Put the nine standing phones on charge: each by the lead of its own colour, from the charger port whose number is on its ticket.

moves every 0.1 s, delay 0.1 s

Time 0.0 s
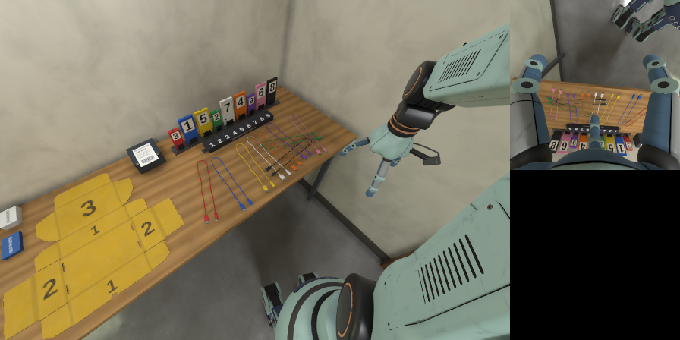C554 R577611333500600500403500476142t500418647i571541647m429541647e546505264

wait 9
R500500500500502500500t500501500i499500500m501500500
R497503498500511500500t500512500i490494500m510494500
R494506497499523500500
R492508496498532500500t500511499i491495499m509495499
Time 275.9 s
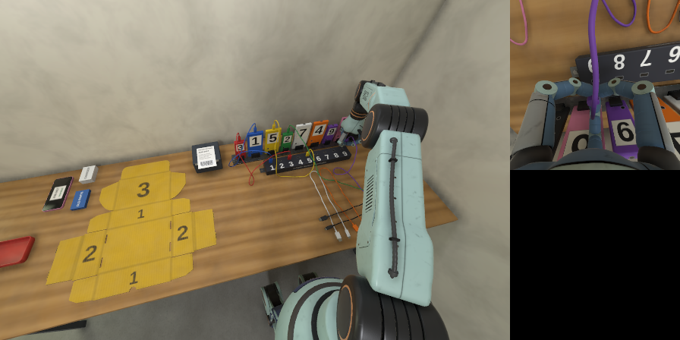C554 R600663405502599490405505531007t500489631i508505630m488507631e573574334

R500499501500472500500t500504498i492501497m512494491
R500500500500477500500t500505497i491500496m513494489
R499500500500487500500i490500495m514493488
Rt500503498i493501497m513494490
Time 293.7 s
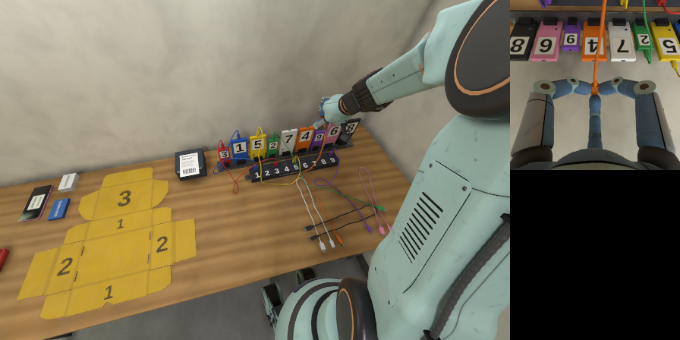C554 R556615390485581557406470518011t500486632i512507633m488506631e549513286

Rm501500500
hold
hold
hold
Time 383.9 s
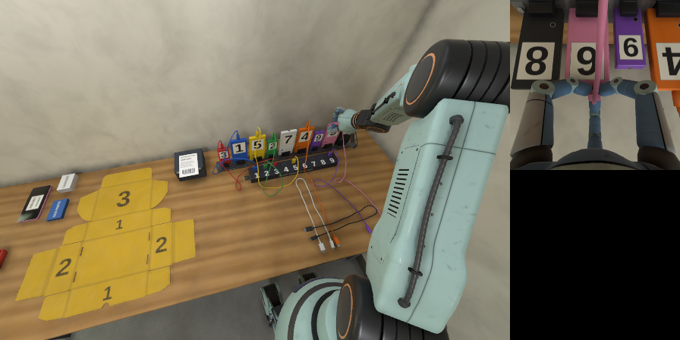C554 R582641415483570570408464513010t500486631i511506630m488506631e567537315

hold
hold
R500495499t500505497i493496495m510496494
R501488496t500507496i490495493m512495492
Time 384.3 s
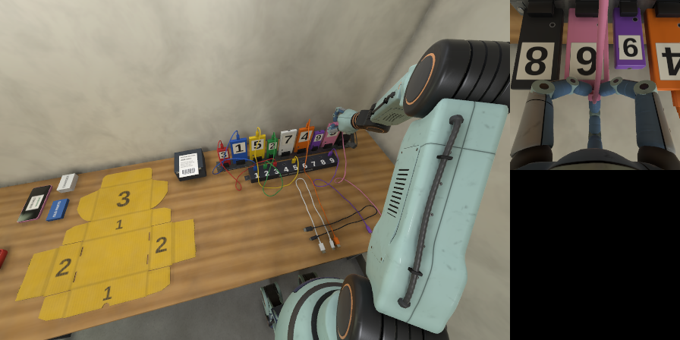C554 R582640414483570570408464513010t500486630i511506630m489506631e567536315

R504482484
R505480471500501499500
R500484465499504492500t500503499i494497497m508496494
R492489464497507485500t500504498i493496496m509496493
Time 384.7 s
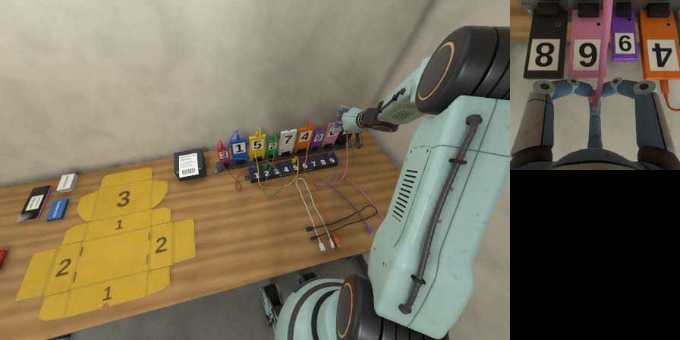C554 R583633404488570570406469516009t500487630i510506630m489507631e564527306

R483496465492508480500t500505498i492495495m511495492
R476502466484508478500t500506497i491495494m512494491
R478504473481506481500
R483503481483504488500
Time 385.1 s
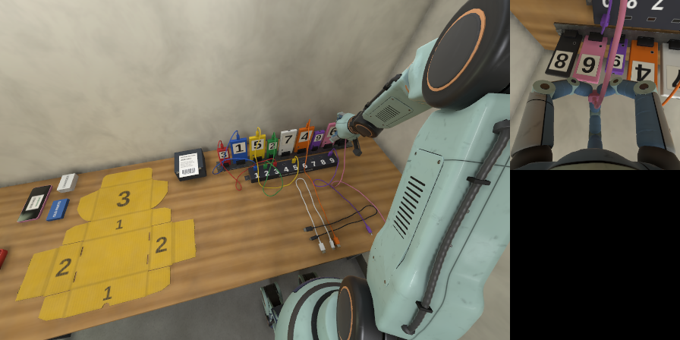C554 R577632391514580559404497528009t500487630i511506630m489506631e552519298

R485504485484503494500
R486504487485502497500
R487503487485502497500t500505498i492496496m511495492
R484504482478503501500t500503499i495497498m509496494
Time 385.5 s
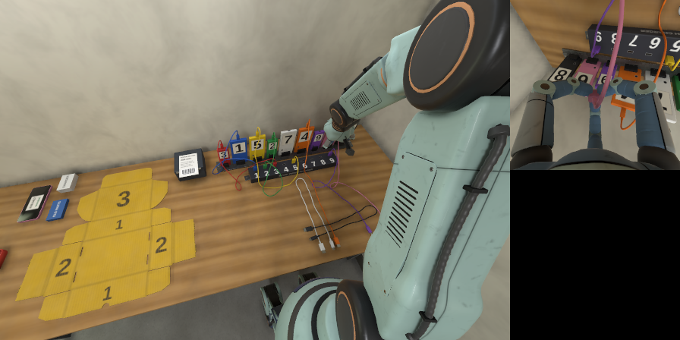C554 R571634384525589539406513530009t500487630i510506630m489506631e548519298

R479505477470503508500i494497497m509496493
R472513478468502516500t500505497i492496495m511495491
R469522484473501520500i491495494m512494490
R469534496484501514500t500506496i490495493
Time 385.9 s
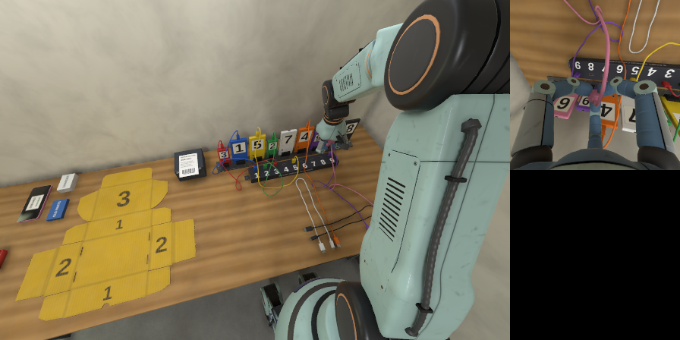C554 R561638374512599499405511528009t500487631i511506630m489507632e548526307

R471543509494501506500
R478544520t500506497i491495494
R487541528t500508496i489494493m512493491
R496531528
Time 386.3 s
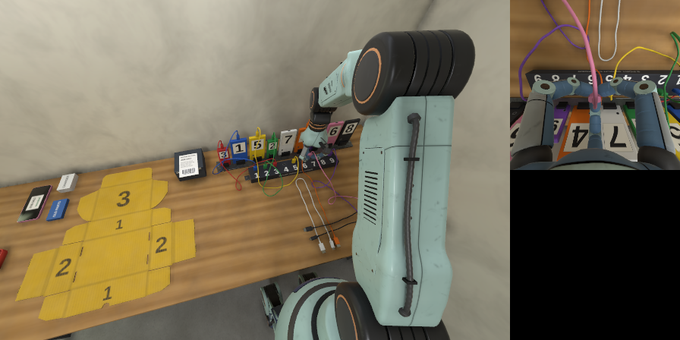C554 R550655378503599489404506528008t500487630i510506630m489507631e546540321

R500521523
R501511514t500506497i491494494m511493492
Ri492495495m510494493
Rt500505498i493496496m509495494
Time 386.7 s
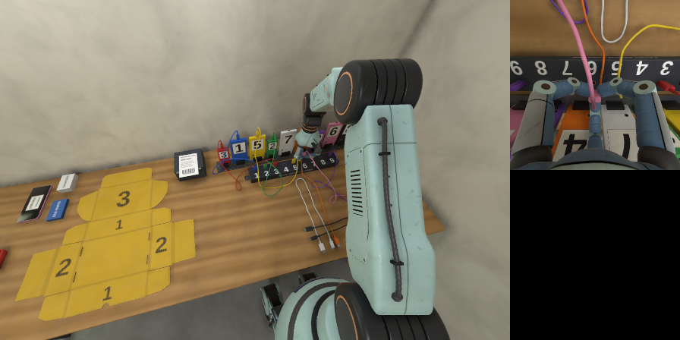C554 R549663387502599489404505528008t500488631i511506630m489506632e546547326

Ri492496496
hold
hold
hold
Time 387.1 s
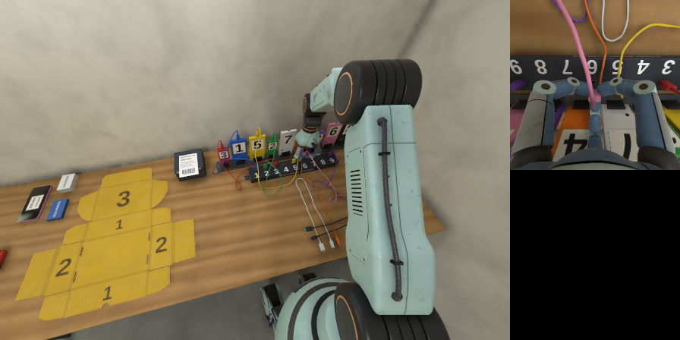C554 R549663387502599490404505528009t500487631i511506631m489507632e546547326

hold
hold
hold
hold
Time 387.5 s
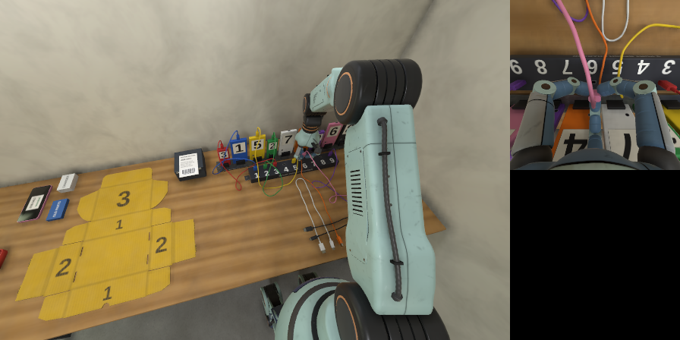C554 R549663387503599490404505528009t500487631i511506631m489507632e546547326

hold
hold
hold
hold
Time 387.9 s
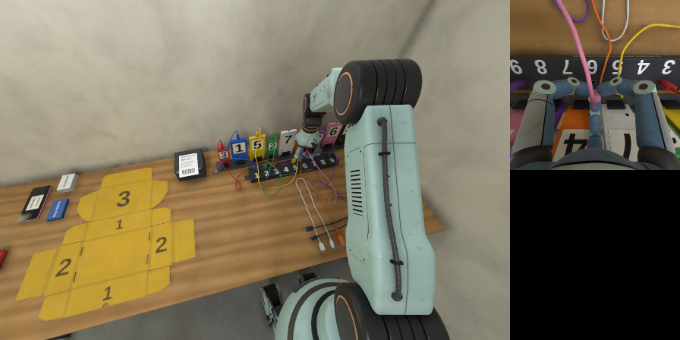C554 R549663387503599490404505528009t500487631i511506631m489507632e546547326

hold
hold
hold
R500501500
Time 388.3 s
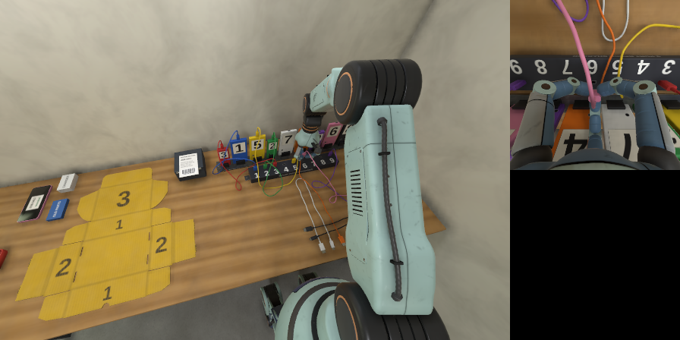C554 R549663387503599490404505528009t500487631i511506631m489507632e546547326

R502508499499500499500t500506497i491495495m510494493
R503514497498501499500
R503514498498501499500
R502510500
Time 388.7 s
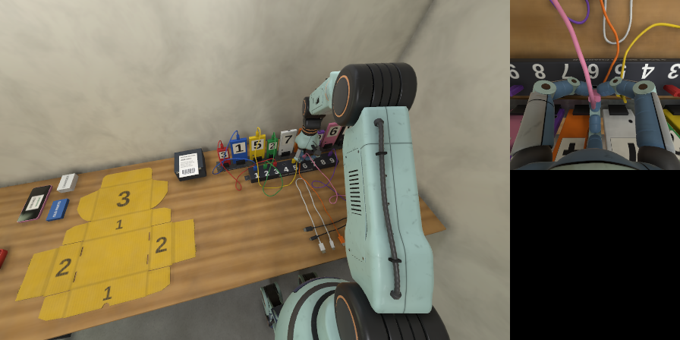C554 R550668386504599488404507528008t500487632i510506631m489506633e546550327

R500508501
R499506502
R500506502
R501507501501500500500t500508495i490494493m512493491
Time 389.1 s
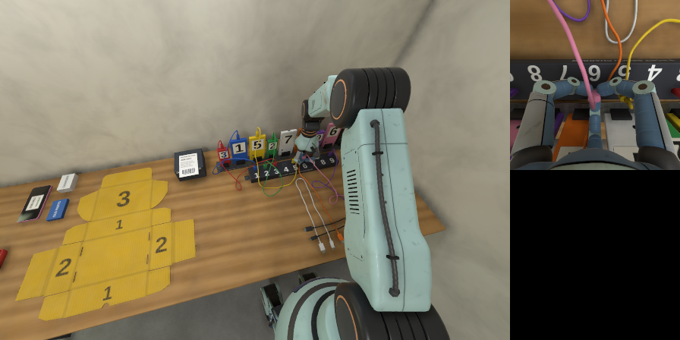C554 R550670387504599488404507528008t500487631i510505631m489506632e546552329

R501509500505500501500t500509495i488494492m513493490
R500509500509500502500t500510494i487493491m514492489
hold
R500505500502500500500
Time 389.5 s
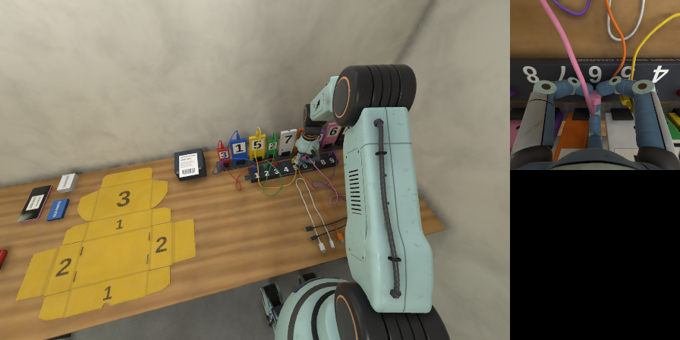C554 R550672387502600497404503529007t500488631i511504631m490506631e547550328

R500505500
hold
Rt500509495m513492491
R500502500t500505497i491497494m509495494
R499501500t500498500i500502499m500500499
R499500500t500492501i506505501m493504501
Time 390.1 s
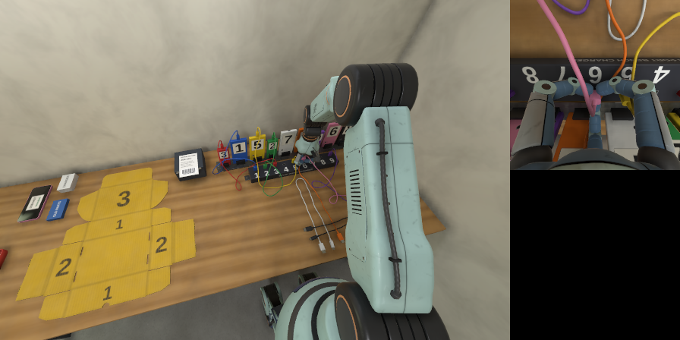C554 R550672387502600497404503529007t500488631i511504631m490506631e547549327

Rt500491502i507506502m492504501
Ri508506502m493504501
Ri506505501m494503501
R500499500500500501500t500500499
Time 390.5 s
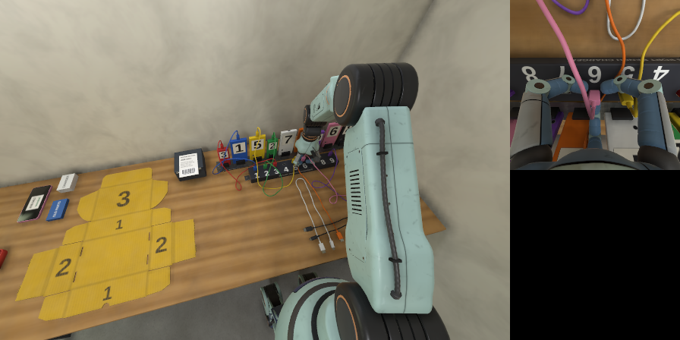C554 R550672387502600497404503529025t500479633i518510632m482510632e547549327

R500498500501500501500t500501500i503502501m497502501
R500496500502499501500
R500493501502499501500i499499500m501500500
R500492501i498498500m502499500
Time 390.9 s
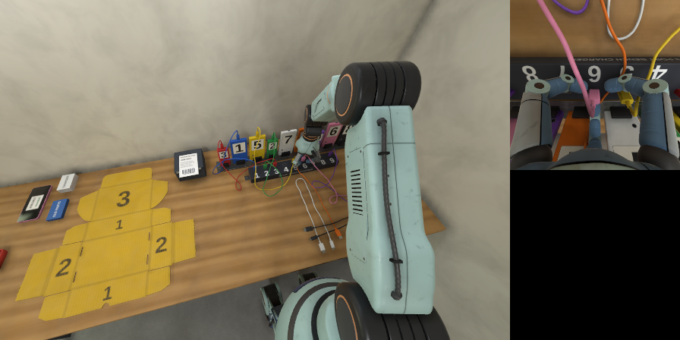C554 R550670387500600499404501528029t500480633i520512633m480512633e547547326

R500494500t500505500i495497500m504497500
R500497500m504497500
Ri495498500m504497500
R500501501t500503500i495497500m505498500
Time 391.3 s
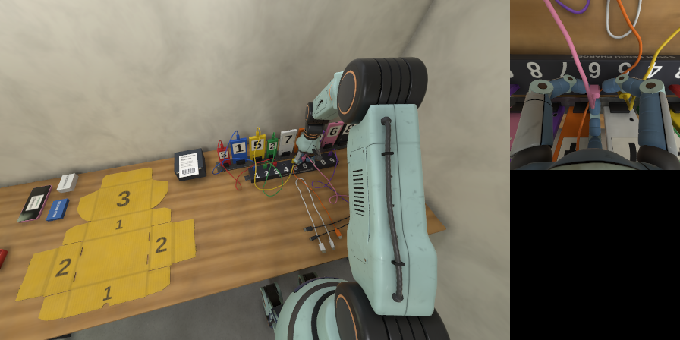C554 R550668387500600499404500528020t500484633i516509633m483509633e547546325

Rt500504500i495497500m505498500
R500501500t500499500i495497500m505498500
R500501500i495497500m505497500
R500502500i499500499m505497500
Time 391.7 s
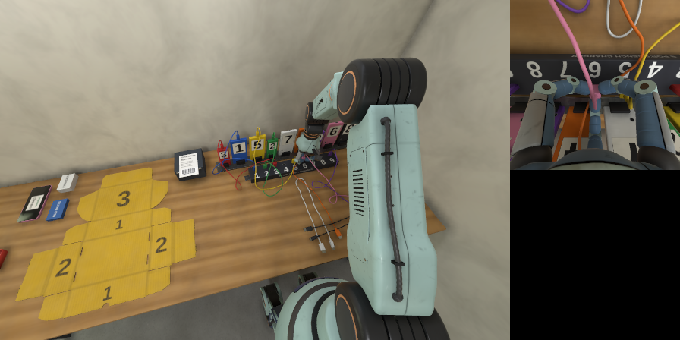C554 R550669387500600499404500528011t500485633i511506634m489507633e547547325

R501502500t500505497i494497495m505497496
R501502500t500514491i484492486m515492486
R501503500t500520485i476487476m522487476
R500505500t500516489i478489481m520488481
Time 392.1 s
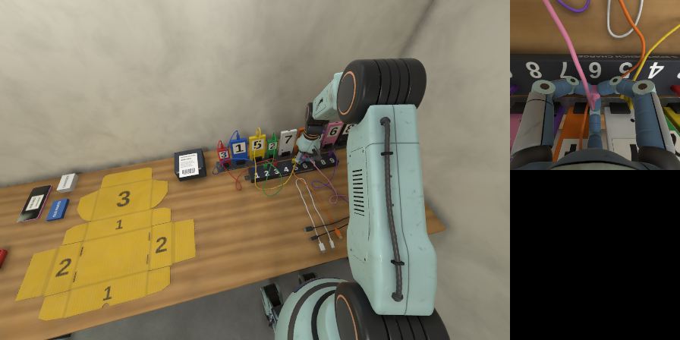C554 R550669387500600499404500528008t500487632i511505632m490506632e547547326

R500508500t500516488i478488480m520488480
R500512500500500500500t500518487i476487477m523487477
R500513499t500520485i474485474m525485474
R500511499
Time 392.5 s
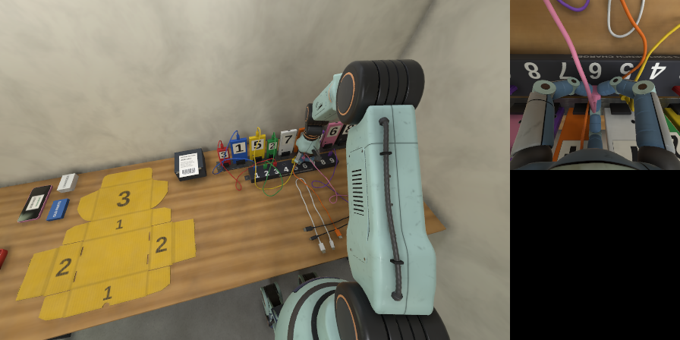C554 R550670388500600500404500528008t500487631i511506632m490507631e547548327

R500508499t500519486i474485474m524485476
R500507499t500513490i480489482m518489483
R500506499t500501498i495497494m504497495
R500505499t500493502i506504500m493503501
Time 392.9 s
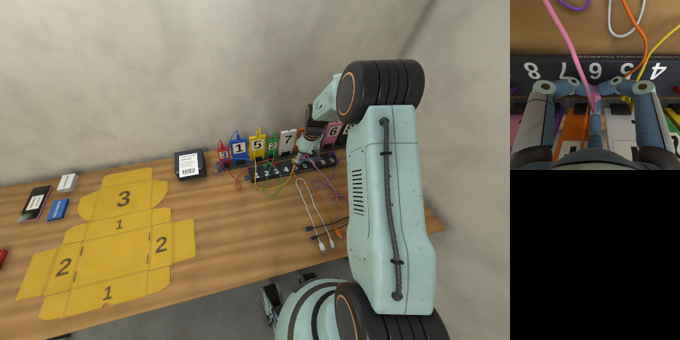C554 R550670388500600500404500528008t500487631i511506632m490506631e547547326

R500504499t500491502i508505501m491505502
R500501499t500490503i509506502m490505503
R500498500t500496501m492504502
Ri501501500
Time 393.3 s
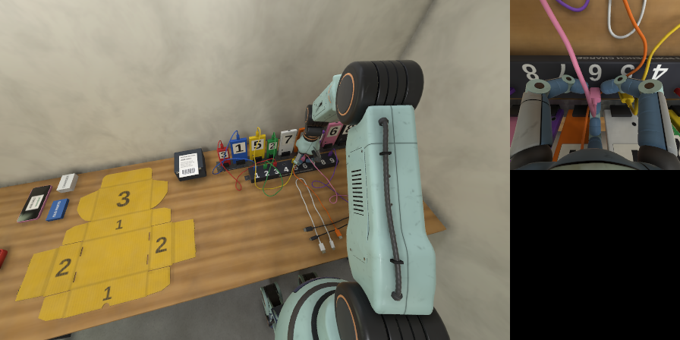C554 R550670387500600500404500528026t500478633i518510632m482510632e547548326

Rm497502501
Rt500501500
Rm500501501
R500498500m501500501
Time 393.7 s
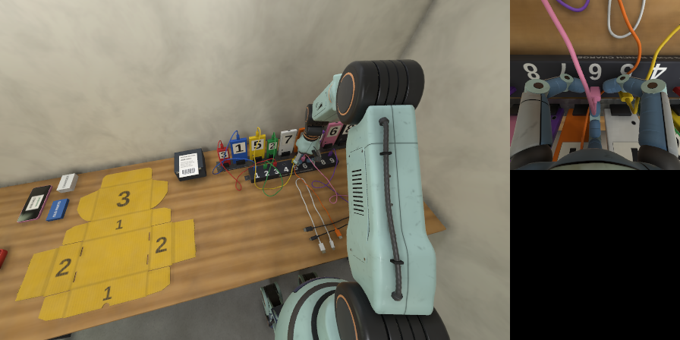C554 R550670387500600500404500528029t500479633i518511632m478512633e547548326

R500486500
R501474499m502499500
R506467492i500500501m502498499
R513466484m502498499
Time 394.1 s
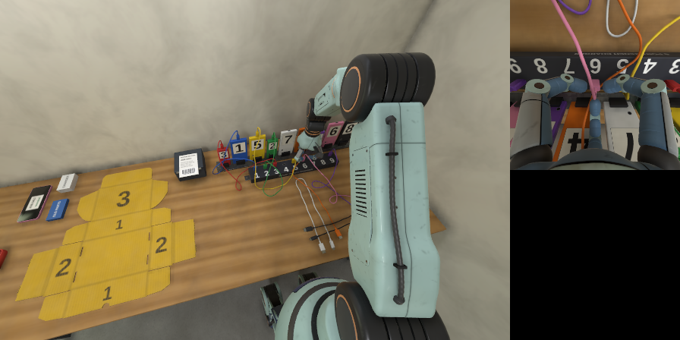C554 R552659385500600500404500528027t500479633i518511633m480511633e548541321

R523471472500503500500
R530477462499507500500
R533485457498520499500t500505497i493496496m507496496
R531492457497533498500t500503500i498499500m503499500
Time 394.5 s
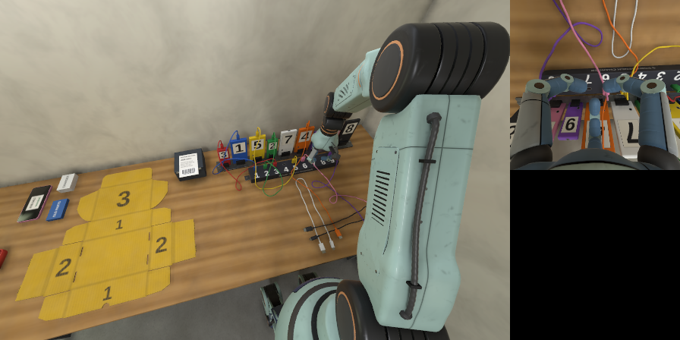C554 R565650369501600499412501548021t500481632i516509631m484509631e552529310

R527498461497542498500t500507496i491495494m509495494
R524502465497547497500t500498501i501500501m499501501
R523504467497548496500t500499501i502501501
R522505468498548496500i504502503m496502503
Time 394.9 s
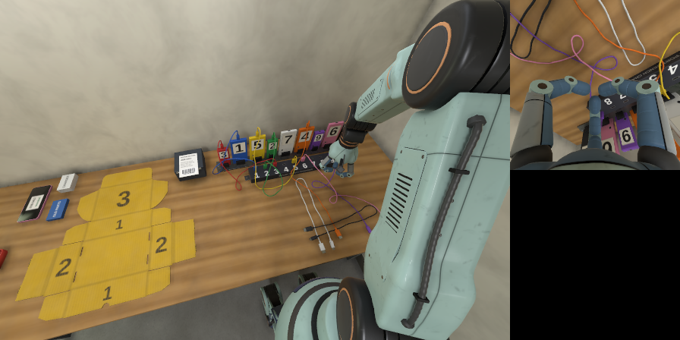C554 R574651355502600495456506589017t500482632i514508631m486508631e556524304

R521504469498547495500
R521504468498547495500
R521504468499548495500
R521504469499548494500
